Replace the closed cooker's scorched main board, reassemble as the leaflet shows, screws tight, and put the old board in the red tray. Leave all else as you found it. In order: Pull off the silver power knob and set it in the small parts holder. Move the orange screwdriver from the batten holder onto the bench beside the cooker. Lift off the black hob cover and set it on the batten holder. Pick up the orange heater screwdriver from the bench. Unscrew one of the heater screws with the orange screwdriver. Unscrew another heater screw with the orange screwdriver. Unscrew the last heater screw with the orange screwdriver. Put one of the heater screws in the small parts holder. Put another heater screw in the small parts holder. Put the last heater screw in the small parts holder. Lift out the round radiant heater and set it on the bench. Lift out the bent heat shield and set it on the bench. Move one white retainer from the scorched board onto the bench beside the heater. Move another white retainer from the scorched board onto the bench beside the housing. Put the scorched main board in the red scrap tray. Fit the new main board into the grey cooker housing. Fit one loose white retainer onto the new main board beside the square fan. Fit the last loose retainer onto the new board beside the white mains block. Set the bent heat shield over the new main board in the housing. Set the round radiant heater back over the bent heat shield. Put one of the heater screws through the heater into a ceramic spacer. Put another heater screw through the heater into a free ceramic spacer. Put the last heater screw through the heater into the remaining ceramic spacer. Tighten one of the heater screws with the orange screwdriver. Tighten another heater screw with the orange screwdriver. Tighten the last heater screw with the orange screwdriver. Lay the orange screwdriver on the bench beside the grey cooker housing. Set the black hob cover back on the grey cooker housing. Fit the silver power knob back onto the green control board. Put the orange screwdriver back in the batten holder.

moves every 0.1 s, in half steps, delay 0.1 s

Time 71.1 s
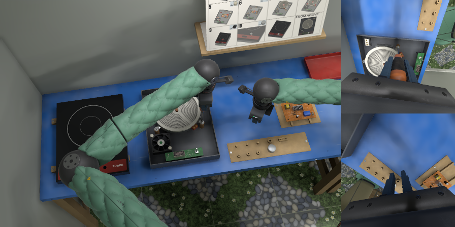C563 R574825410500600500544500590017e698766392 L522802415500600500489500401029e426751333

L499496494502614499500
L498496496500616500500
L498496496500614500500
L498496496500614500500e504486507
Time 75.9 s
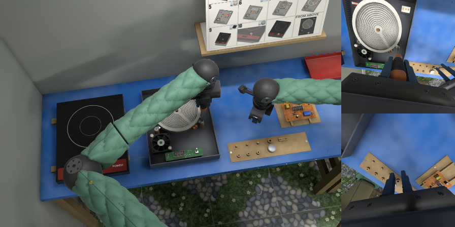C563 R574825410500600500544500590017e698766392 L521802415500600500600500496029e427757332

L503496496500614500500
L503498496500612500500e502484508
L501496497500614500500
L500496496500614500500
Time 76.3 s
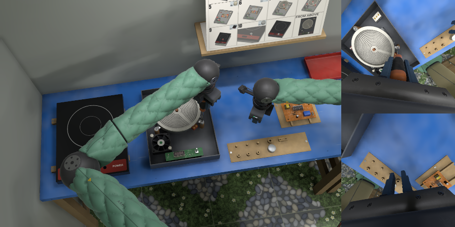C563 R574825410500600500544500590017e698766392 L522802415500600500565500424029e426753333

L502498495500616500500e502484508
L502496495500616500500
L500494496500614500500
L500496496500612500500
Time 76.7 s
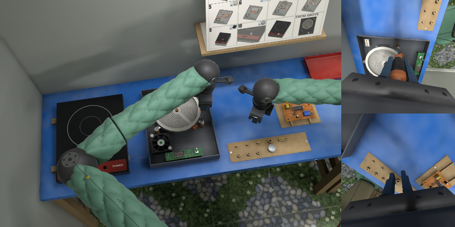C563 R574825410500600500544500590017e698766392 L522802415500600500488500401029e425748333

L500496496500614500500e505484509
L498496496500614500500
L497496495500614500500
L497498495499614498500
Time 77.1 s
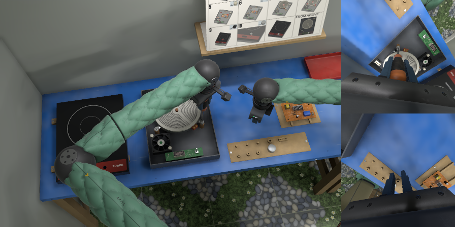C563 R574825410500600500544500590017e698766392 L522802414500600500419500442029e425744334

L498498496500608500500e504488507
L497506499502568499500
L499510498502524499500
L500510496500488500500
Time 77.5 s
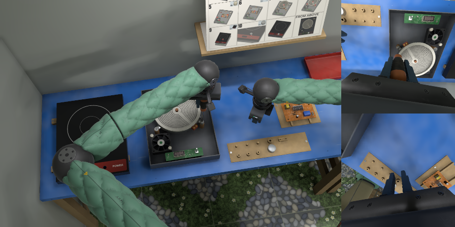C563 R574825410500600500544500590017e698766392 L522803414500600500400500507029e424742334

L501504497500462500500
L502504499499432498500
L502504499499408498500e510520506
L502504499500396500500
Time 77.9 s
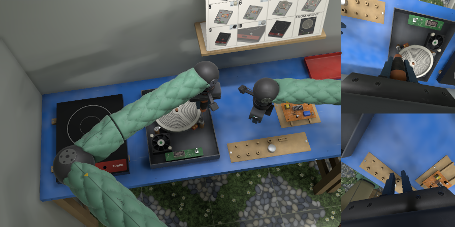C563 R574825410500600500544500590017e698766392 L522804414500600500402500483029e425744333

L502504499500392500500
L502504499500394500500
L502504499500392500500e508522503
L501504497500392500500
